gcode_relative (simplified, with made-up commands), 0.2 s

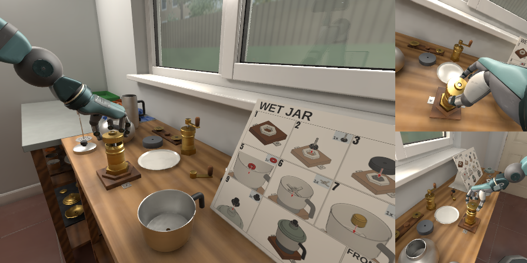R 564 72 932, 10 32 -94, 94 -34 -1, 35, tips 15 11 124, 15 79 125, 7 45 63. Base. Camera 398 -480 1152, 62 70 -36, 75 -66 2

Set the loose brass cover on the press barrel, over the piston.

G91 G1 X0.1 Y0.2 Z-4.1 A0.0 B0.0 C0.0 S20.2
